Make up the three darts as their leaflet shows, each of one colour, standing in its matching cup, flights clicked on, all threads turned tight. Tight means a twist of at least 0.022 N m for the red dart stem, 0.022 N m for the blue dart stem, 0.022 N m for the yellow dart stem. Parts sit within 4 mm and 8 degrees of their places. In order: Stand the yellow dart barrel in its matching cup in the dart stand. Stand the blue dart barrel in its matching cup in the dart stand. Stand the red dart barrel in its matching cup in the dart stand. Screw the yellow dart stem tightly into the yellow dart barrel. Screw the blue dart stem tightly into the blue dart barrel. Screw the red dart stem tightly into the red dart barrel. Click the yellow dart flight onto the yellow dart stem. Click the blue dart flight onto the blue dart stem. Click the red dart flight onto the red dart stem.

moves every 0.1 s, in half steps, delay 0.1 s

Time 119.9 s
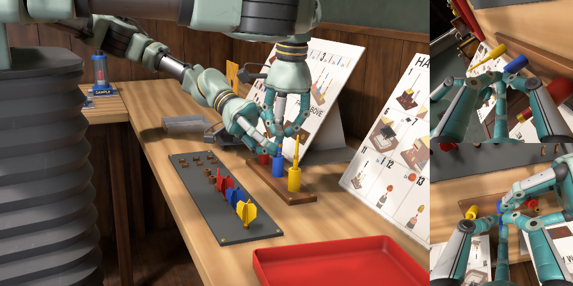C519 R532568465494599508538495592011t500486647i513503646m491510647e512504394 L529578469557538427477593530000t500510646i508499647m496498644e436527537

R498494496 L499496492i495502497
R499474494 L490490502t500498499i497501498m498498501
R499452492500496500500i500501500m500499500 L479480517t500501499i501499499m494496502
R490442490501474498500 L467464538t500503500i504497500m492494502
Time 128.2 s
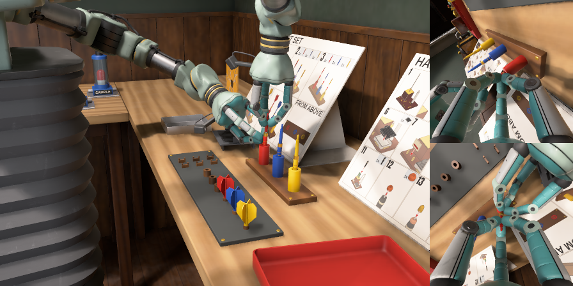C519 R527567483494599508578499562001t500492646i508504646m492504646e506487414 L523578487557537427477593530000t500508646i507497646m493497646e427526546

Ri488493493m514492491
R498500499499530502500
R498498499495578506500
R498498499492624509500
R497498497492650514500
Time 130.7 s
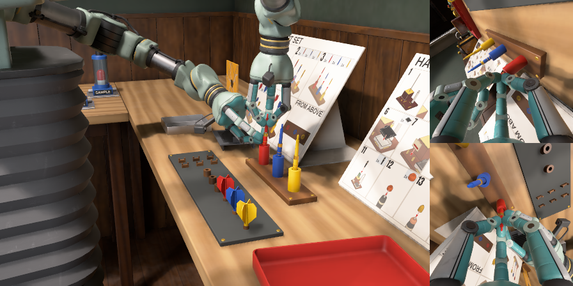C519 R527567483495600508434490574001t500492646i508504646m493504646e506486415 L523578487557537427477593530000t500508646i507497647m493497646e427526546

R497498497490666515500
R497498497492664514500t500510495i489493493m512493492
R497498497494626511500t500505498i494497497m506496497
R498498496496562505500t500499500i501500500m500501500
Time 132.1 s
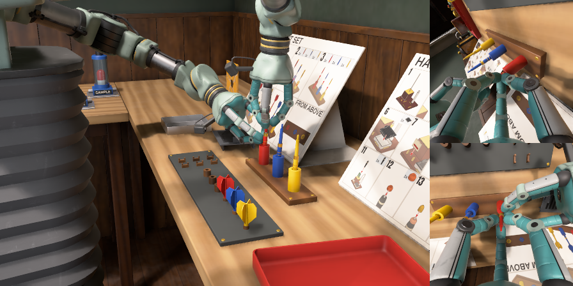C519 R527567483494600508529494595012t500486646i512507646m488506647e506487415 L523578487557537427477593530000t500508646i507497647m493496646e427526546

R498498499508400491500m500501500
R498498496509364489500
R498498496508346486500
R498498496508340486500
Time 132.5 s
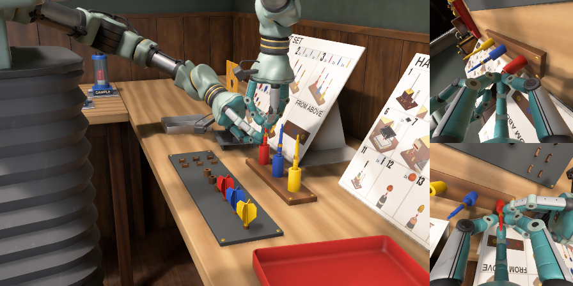C519 R527568483494599508480491597013t500486646i513507646m488507647e506487415 L523578487557537427477593530000t500508646i507497647m493497646e427526546

R498496496508338486500
R497496497508338486500
R497496497510338488500
R497498497510338488500
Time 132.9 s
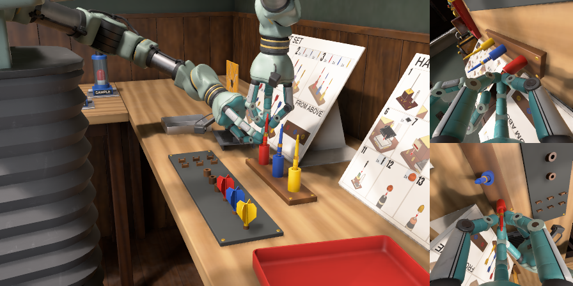C519 R527568483494600508412491547013t500486646i513507646m488507647e506487415 L523578487557537427477593530000t500508646i507497647m493497646e427526546

R498498496510338488500
R500498497508338486500
R500496497510338485500
R497496497510338485500
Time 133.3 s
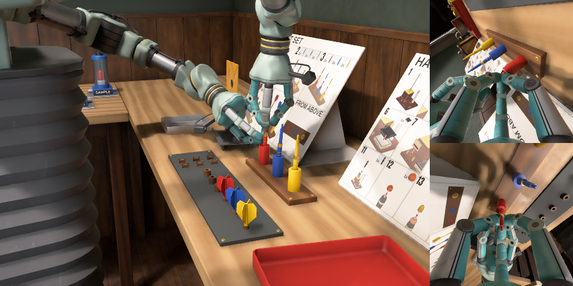C519 R527568483494600508407498462013t500486646i513507646m488507647e506487415 L523578487557537427477593530000t500508646i507497647m493497646e427526546

R498496496510338488500 Lt500496498
R498498496510338488500
R500498497510338488500
R497498497508338486500
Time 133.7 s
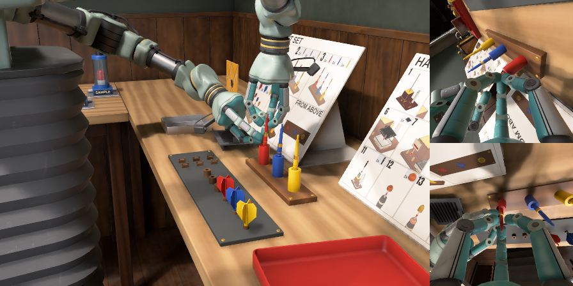C519 R527568483494599508480507402013t500486646i513507646m488507647e506488415 L523578487557537427477593530000t500508646i507497647m493497646e427526546

R498498496510338485500
R498498496508338486500
R498498496510336488500
R500496497510338488500
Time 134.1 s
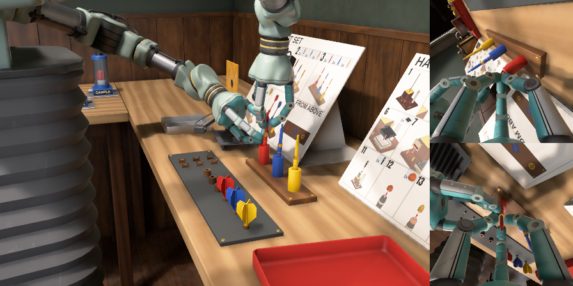C519 R527568483495600508554510416013t500486646i513507646m488507647e506487414 L523578487557537427477593530000t500508646i507497647m493497646e427526546

R497496497510338488500
R500496497508338486500
R498498496510338485500t500505500i497498500m504497500
R498498496510338485500
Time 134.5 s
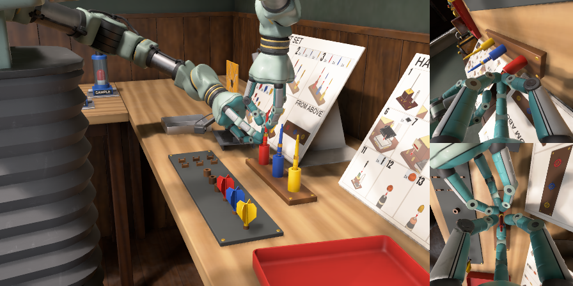C519 R527568483494600508600506499011t500487647i512507646m488507647e506488415 L523578487557537427477593530000t500508646i507497647m493497646e427526546

R498498496510348488500t500505500i496498500m504497500
R498498496506390492500t500505500i496498500m505497500
Rt500500499m501500500
R500498497501474498500t500499499i496498500
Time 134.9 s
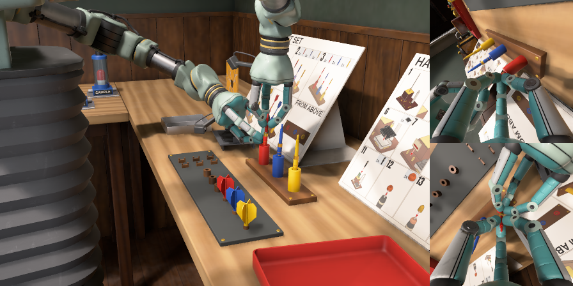C519 R527568483494599508581500559004t500491647i509505647m491505648e507488414 L523578487557537427477593530000t500508646i507497647m493497646e427526546

Rt500505498i496498498m507497497
Rt500509497i492495495m511494494
Rt500510496i492495494m512494493
Ri491495494
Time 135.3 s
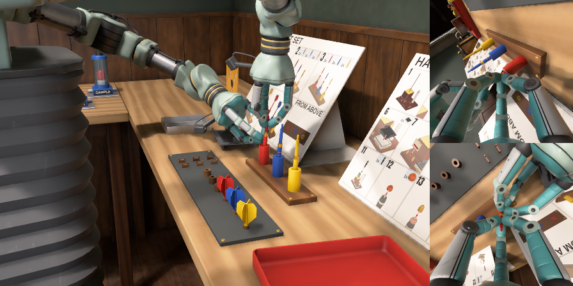C519 R527568483494599508577499564002t500492647i508505646m492504647e506488414 L523578487557537427477593530000t500508646i507497647m493497646e427526546

R497498497500512500500
R497496497497554503500m510494494
R497496497494602508500
R498496499493640512500
R498498499492658514500i491494494m511493493
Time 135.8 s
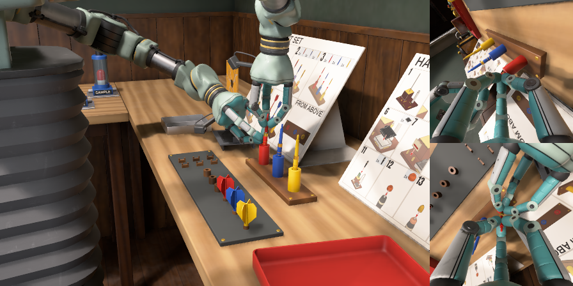C519 R527568483494600508589501546001t500492647i508505646m492504647e506488414 L523578487557537427477593530000t500508646i507497647m493497646e427526546

R497498497492664514500t500509495i489493493m512492492
R498498496492664514500t500511494i488493492m513491491
R498496496492664514500i488492492m514491491
R498496496492666514500
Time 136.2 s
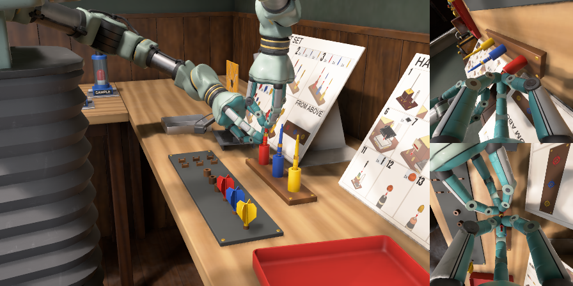C519 R527568483494599508593509463001t500492646i508505646m492504647e506488414 L523578487557537427477593530000t500508646i507497647m493497646e427526546

R498496496490666512500e497502510
R498498496490666512500
R498496499490666512500
R500496497492666514500
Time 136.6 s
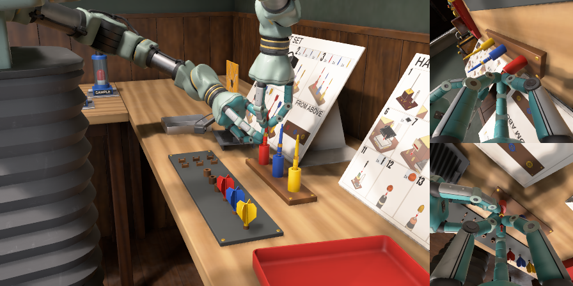C519 R527568483494600508529509405001t500492646i508504646m492504647e506488414 L523578487557537427477593530000t500508646i507497647m493497646e427526546

R498496496492666514500
R498498496492666514500
R498498496492666514500
R497496497492666514500e497498510
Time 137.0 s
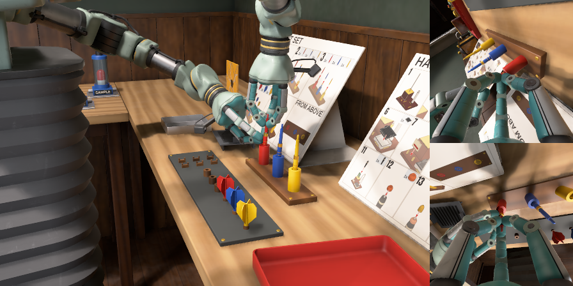C519 R527568483494599508443504418001t500492646i508504646m492504647e506488414 L523578487557537427477593530000t500508646i507497647m493497646e427526546

R497496497492666514500
R497496497492666514500
R497498497492666514500
R497496497490666515500
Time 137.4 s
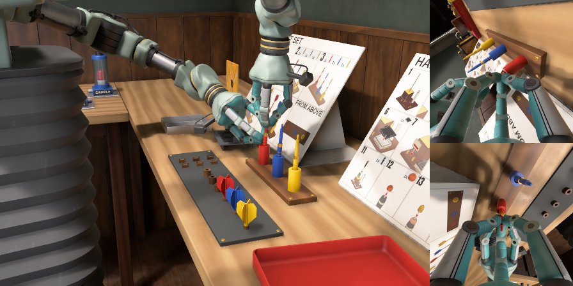C519 R527568483494599509400495492001t500492646i508504646m492504647e506487414 L523578487557538427477593530000t500508646i507497647m493497646e427526545

R498496496490666515500
R498496496490666515500
R497496497492666514500
R497496497490666512500
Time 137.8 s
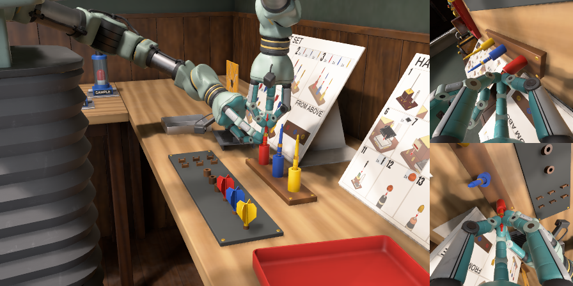C519 R527568483494599508432490573001t500492646i508504646m492504647e506487415 L523578487557537427477593530000t500508646i507497647m493497646e427526545

R497496497492666514500
R498498499492650514500t500508496i491495494m510494494
R500496497495594509500t500502499i497498499m503498499
R498496496497534503500t500499500i501500500m499500500
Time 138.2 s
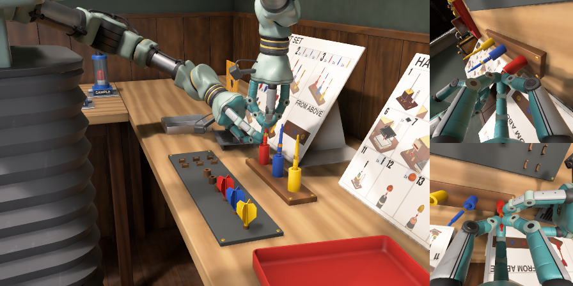C519 R527568483494599508523493597001t500492647i508504646m492504647e506487415 L523578488557537427477593530000t500508646i507497647m493497646e427526545

R498498496500500500500t500498500i502501500m498501500
R497498497t500497499i503502499m497502499
Rt500497499i503502499m497502499
Rt500497500
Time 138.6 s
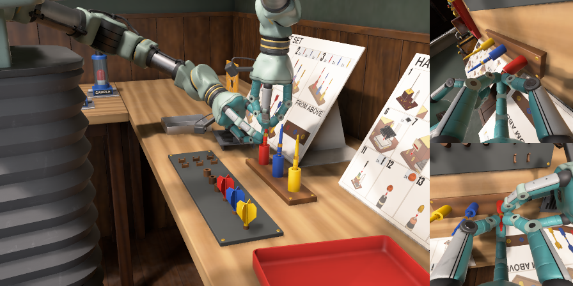C519 R527568483494599508529494596007t500488646i510505646m490505647e506487415 L523578487557538427477593530000t500508646i507497647m493497646e427526545

hold
Ri501501501m499501500
R498498496501488498500t500499500
R498498496504446495500
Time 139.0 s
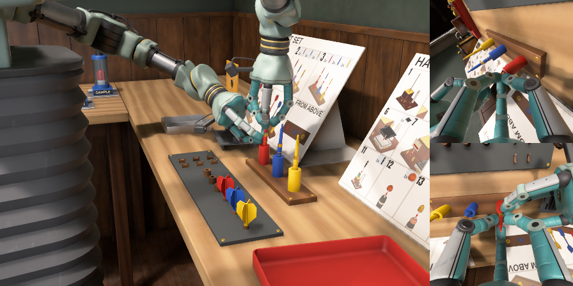C519 R527568483494599508527494596012t500486647i513507646m487507646e506487415 L523578487557537427477593530000t500508646i507497647m493497646e427526545

R498498496506400492500
R498496496507364488500
R498496496508346486500
R498496496508340486500
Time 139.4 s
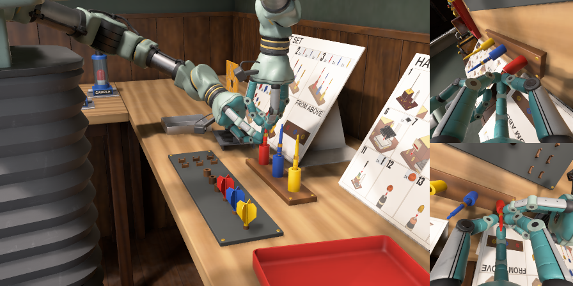C519 R527568483494599508478491597013t500486646i513507646m487507646e506487415 L523578487557537427477593530000t500508646i507497647m493497646e427526545

R500498497508338486500
R500498497510338488500
R497498497510338488500
R497498497510338488500
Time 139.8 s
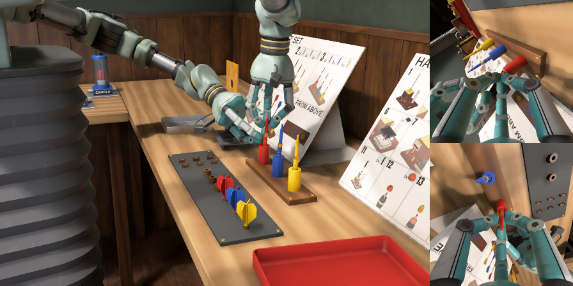C519 R527568483494600508411491545013t500486646i513507646m487507646e506487415 L523578487557537427477593530000t500508646i507497647m493497646e427526545

R498498496508338486500
R498498496510338485500
R498496496510338485500
R498496496510338488500
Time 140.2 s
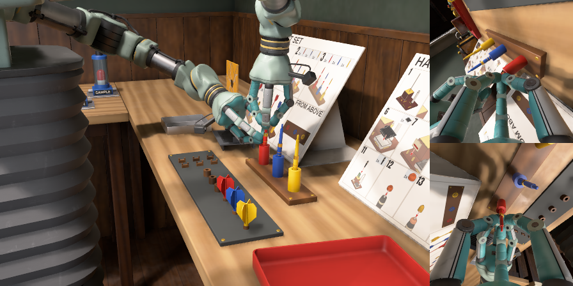C519 R527568483494600508413499451013t500486646i513507646m487507646e506487415 L523578487557537427477593530000t500508646i507497647m493497646e427526545

R500496497510338488500
R500498497508338486500
R497498497508338486500
R497498497510338485500
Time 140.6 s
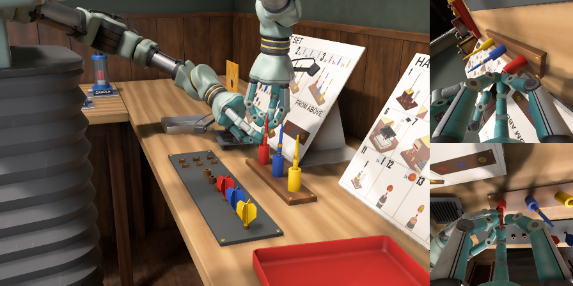C519 R527568483494600508471506404013t500486646i513507646m487507646e506488415 L523578487557537427477593530000t500508646i507497647m493497646e427526545

R497496497510338488500
R498496496510338488500
R498498496510338488500
R498498496508338486500
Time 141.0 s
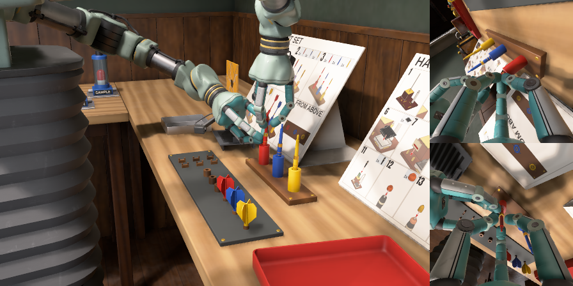C519 R527568483494600508555510417013t500486646i513507646m487507646e506488415 L523578487557537427477593530000t500508646i507497647m493497646e427526545

R500498497508338486500 Li494503497
R500498497508338486500
R500498497510338488500t500505500i496498500m504498500
R497498497510338488500
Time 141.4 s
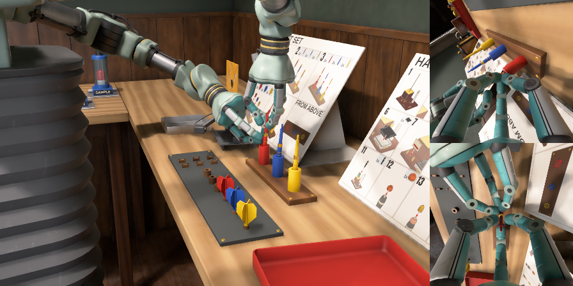C519 R527568483494600508599506490013t500486646i513507646m487507646e506488415 L523578487557537427477593530000t500508646i507497647m493497646e427526545

R497498497510350488500t500505500i496498500m504498500
R498496496508392491500t500505500i496497500m504498500
R498496496504438495500t500499500i496497500m501500500
Ri495497500
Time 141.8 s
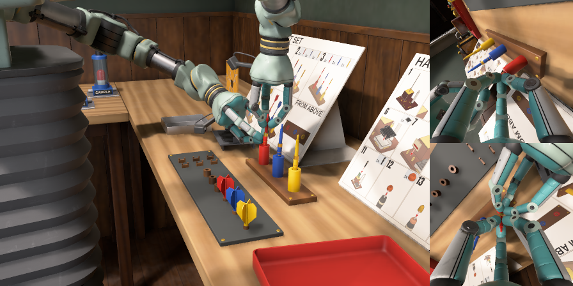C519 R527568483494599509580500560004t500491647i509505647m490505647e506488414 L523578487557537427477593530000t500508646i507497647m493497646e427526545

Rt500505498i495498497m506497497
Rt500510496i491495494m511494494 Li495502497
Rt500510496i490495493m511494494
R498498496500512500500m511494494
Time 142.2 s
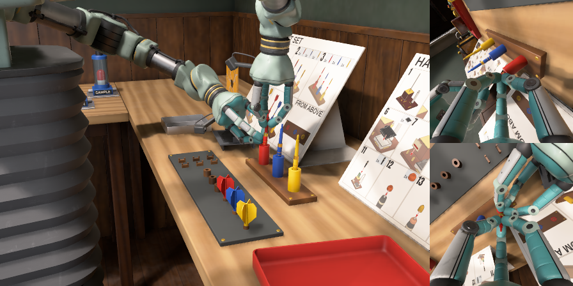C519 R527568483494599508576499565002t500491647i507504647m491505647e506488415 L523578487557537427477593530000t500508646i507497647m493497646e427526545

R498498496497554503500
R500498497494602508500
R500498497491640511500
R500498497492656514500
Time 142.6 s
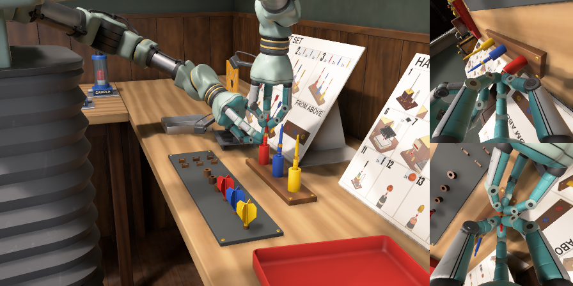C519 R527568483494599508592502538002t500492647i507504647m492505647e506488414 L523578487557537427477593530000t500508646i507497647m493497646e427526545

R498498496492662514500t500509495i488494492m512493492
R498498496492664514500t500510494i487493491m514492491
R498498496490666512500t500511494
R498498496490666512500
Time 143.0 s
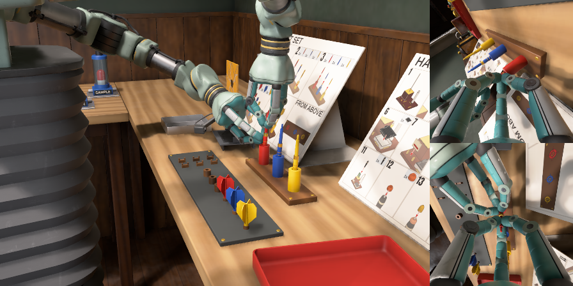C519 R527568483494599508589509454001t500492646i507504646m492505646e506488414 L523578487557537427477593530000t500508646i507497647m493497646e427526545

R498496496490666512500e497502507
R497496497492666514500m514491491
R497496497492666514500
R497496497492666514500
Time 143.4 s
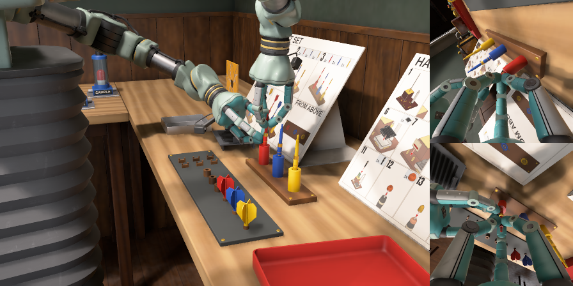C519 R527568483494599508508509401001t500492646i507504646m492505646e506488415 L523578487557537427477593530000t500508646i507497646m493497646e427526546

R498496496492666514500
R498498496490666512500
R498498496490666512500
R497496497490666512500
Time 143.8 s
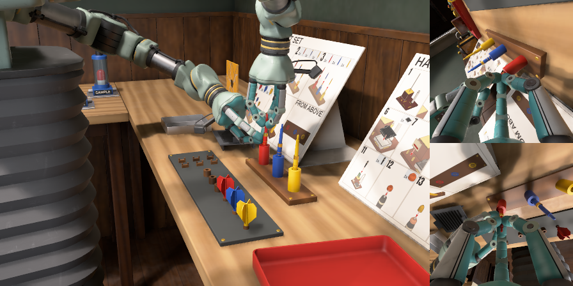C519 R527568483494599508435503424001t500492646i507504646m492505646e507488414 L523578487557537427477593530000t500508646i507497646m493497646e427526546

R497496497492666514500e497500510
R497496497492666514500
R497496497492666514500i487494492
R497496497492666514500
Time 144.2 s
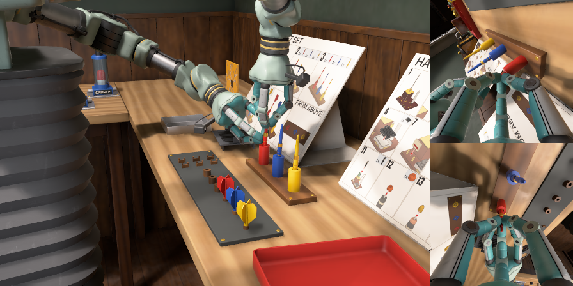C519 R527568483494600508400494503001t500492646i507504646m492505646e506487415 L523578487557537427477593530000t500508646i507497646m493497646e427526546

R498496499492666514500 Li495502498
R498498499492666514500
R500498497492666514500
R498498496492666514500
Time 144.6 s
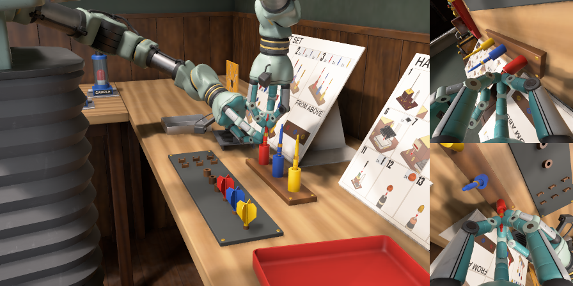C519 R527568483495600508440490580001t500492646i507504646m492505646e506487415 L523578488557537427477593530000t500508646i507497647m493497646e427526546

R498496496492666514500
R498496496492650514500t500508496i491496495m510494494
R497496497495594509500t500502499i497499499m503498499
R497498497497534503500t500499500i501500500m499500500
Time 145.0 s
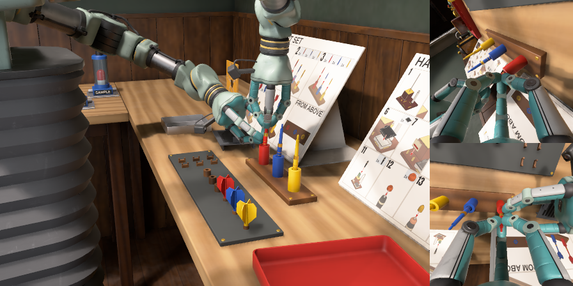C519 R527568483494600508521493597002t500492646i508504646m492505647e506487415 L523578487557537427477593530000t500508646i507497647m493497646e427526546

R497498497500500500500t500498500i502501500m498501500
Rt500497499i503502499m497502499
Rt500497500i503502500m497502500
Rt500497500
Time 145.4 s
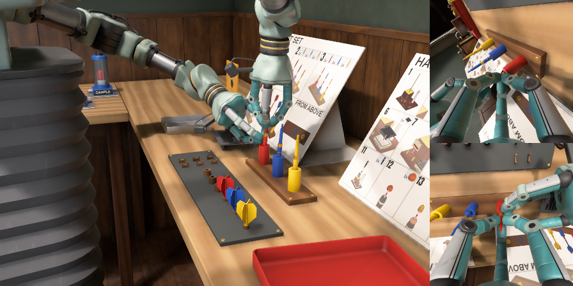C519 R527568483494600508528494596007t500489646i510506646m490507646e506487415 L523578487557537427477593530000t500508646i507497647m493497646e427526546

hold
Ri501501500m499500500
Rt500499500
hold
R498496496
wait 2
R498496496504450495500
R498498496506402492500
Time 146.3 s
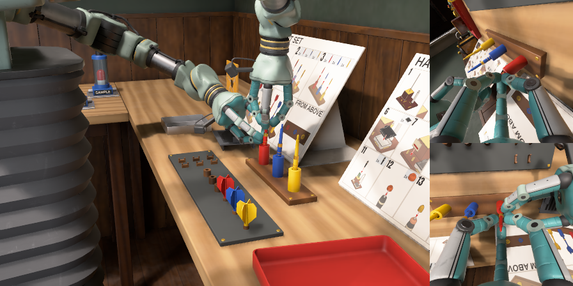C519 R527568483494600508527494596013t500486647i512507646m487508647e506487415 L523578487557537427477593530000t500508646i507497647m493497646e427526546

R498498496509362489500
R498498496508346486500 Lt500497498
R498498496508342486500
R498496496508338486500
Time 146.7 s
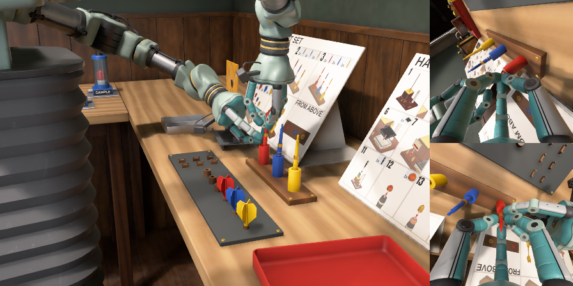C519 R527568483494599508468490594013t500486647i512507646m487507647e506488414 L523578487557537427477593530000t500508646i507497647m493497646e427526546

R498496496508338486500
R497496497510338488500
R497498497510338488500
R498498499510338488500
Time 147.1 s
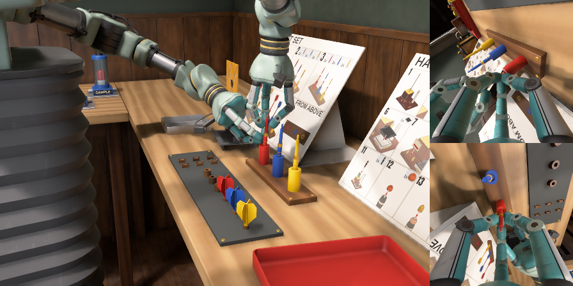C519 R527568483494600508407492536013t500486647i512507646m487507647e506487414 L523578487557537427477593530000t500508646i507497647m493497646e427526546

R500498497510338485500
R500498497510338485500
R498498496510338485500
R498496496508338486500
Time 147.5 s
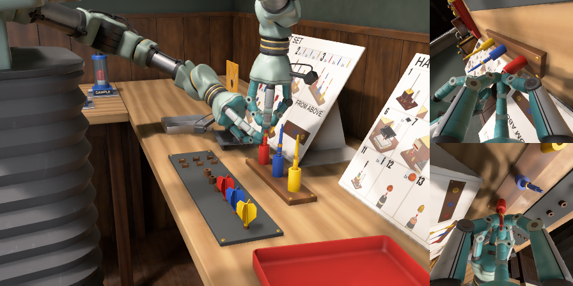C519 R527568483494600508412499452013t500486647i512507647m487507647e506488414 L523578487557537427477593530000t500508646i507497647m493497646e427526546

R498496496508338486500
R498496496510340488500
R498498496510340488500
R498498496510338488500
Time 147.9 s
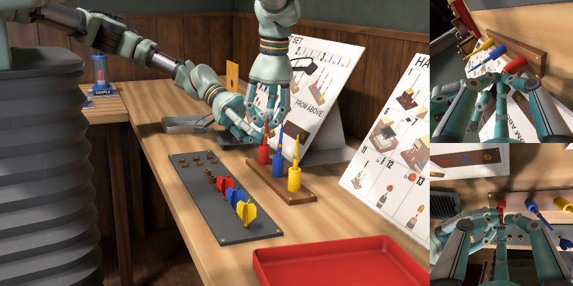C519 R527568483495600508481507402013t500486647i512507646m487507647e506488414 L523578487557537427477593530000t500508646i507497647m493497646e427526546

R498498496508338486500
R500498497508338486500
R498498499508338486500 Lt500496498
R498496499510338488500
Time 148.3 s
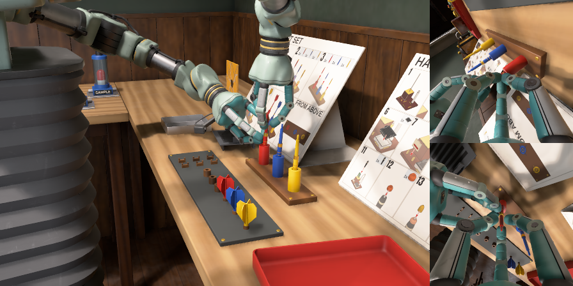C519 R527568483494600508563510423013t500486647i512507647m487507647e506488414 L523578487557537427477593530000t500508646i507497647m493497646e427526546

R497498497510338488500
R498496496510338488500t500504500i497498500m504498500
R498498496508338486500t500505500i496497500m504497500 Lt500496499
R498498496508346486500t500505500m505497500
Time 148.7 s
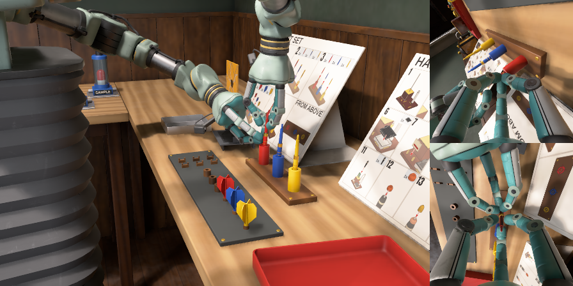C519 R527568483494599508600506499011t500486647i512507647m488507647e506488414 L523578487557537427477593530000t500508646i507497647m493497646e427526546

R498498496508386491500t500505500i495497500m505497500
Rt500501500i499500500m501499500 Lt500496498
Rt500504497i494497496m506497496
Rt500508495i489493493m512494492
